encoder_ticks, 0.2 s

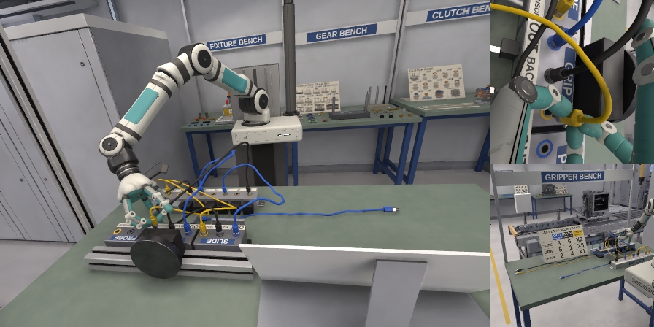R joints 36 50 78 53 59 -24, 698 -249 105, 47 50 -73, 73 -69 0, 11, tips 0 -14 134, 92 -30 144, 7 11 131, -6 13 132, -99 -33 140. Torso joints 659. Base. Camera 1152 87 473, -90 -14 -41, -10 99 -11
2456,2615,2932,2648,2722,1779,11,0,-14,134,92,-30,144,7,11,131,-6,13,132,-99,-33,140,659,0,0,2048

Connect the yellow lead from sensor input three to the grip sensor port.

2456,2617,2931,2648,2720,1778,0,0,-2,124,92,-30,144,2,4,126,-2,2,124,-100,-33,140,659,0,0,2048
